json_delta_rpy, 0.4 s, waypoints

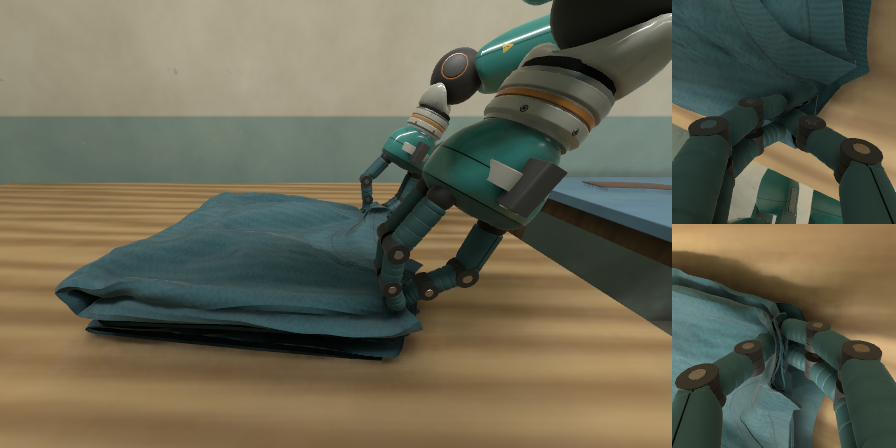R 529 -251 51, 17 43 -89, -29 -84 -46, 2, tips 0 -13 147, 12 6 147, -12 6 148. L 319 -155 58, 17 41 -90, -29 -85 -45, 0, tips 0 8 147, 12 -6 148, -12 -5 147. Base. Head -22 24. Camera 186 -35 198, 85 -34 -41, -38 -93 0

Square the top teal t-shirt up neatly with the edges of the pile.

{"right": {"position": {"x": -1.6, "y": -6.9, "z": 0.9}, "rotation": {"roll": -2.9, "pitch": 1.1, "yaw": -0.1}, "grip": 0.34, "thumb": {"thumb_x": 0.0, "thumb_y": -19.3, "thumb_z": -1.0}, "index": {"index_x": 0.0, "index_y": 23.8, "index_z": -0.7}, "middle": {"middle_x": 0.0, "middle_y": 24.6, "middle_z": -0.6}}, "left": {"position": {"x": -3.2, "y": -5.0, "z": -0.2}, "rotation": {"roll": -2.0, "pitch": 0.3, "yaw": 0.0}, "grip": 0.30, "thumb": {"thumb_x": 0.0, "thumb_y": 23.4, "thumb_z": -1.8}, "index": {"index_x": 0.0, "index_y": -21.3, "index_z": -1.7}, "middle": {"middle_x": 0.0, "middle_y": -22.4, "middle_z": -0.7}}, "base": {"forward": 0.2, "left": 0.4, "turn_left": 0.0}}
